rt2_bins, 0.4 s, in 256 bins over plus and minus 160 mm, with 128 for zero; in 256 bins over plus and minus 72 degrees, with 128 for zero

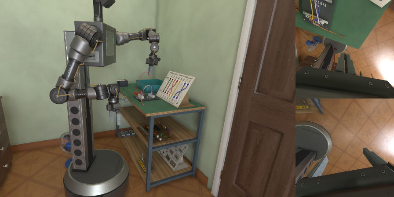R 225 -274 805, 11 -19 -98, 56 -80 22, 110. L 418 157 1064, -14 -15 -98, 59 -80 4, 5. Base. Camera 459 -1265 1265, -3 96 -28, 100 5 5

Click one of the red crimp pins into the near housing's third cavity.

0 128 128 128 128 128 128 0 133 117 115 127 137 206 255 128 128 128
